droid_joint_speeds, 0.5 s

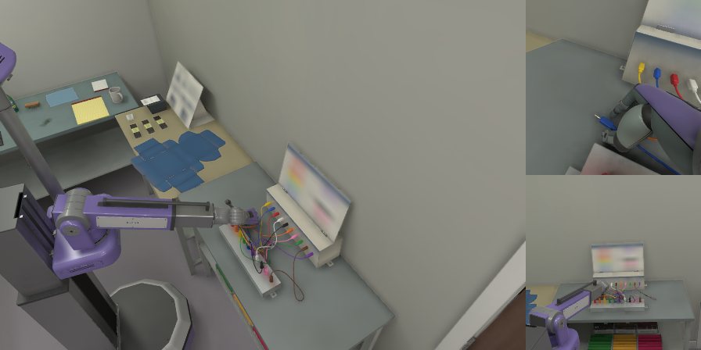R joints 9 74 134 38 -57 -29, 696 32 18, -21 40 -89, 96 24 -12, 8, tips 15 28 122, 15 67 123, 7 37 87, -8 32 79, -18 32 70. Torso joints 697. Base. Camera 467 -1046 1392, 21 68 -70, 95 -32 -3

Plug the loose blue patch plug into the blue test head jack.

[0.00, -0.02, 0.003, 0.01, 0.01, -0.01, 0.99, 0.000, 0.013, 0.000, 0.001, -0.003, -0.002, 0.000, 0.000, 0.000, 0.000, 0.000, 0.000, 0.000, 0.000, 0.000, 0.000, 0.000, 0.000, 0.000]
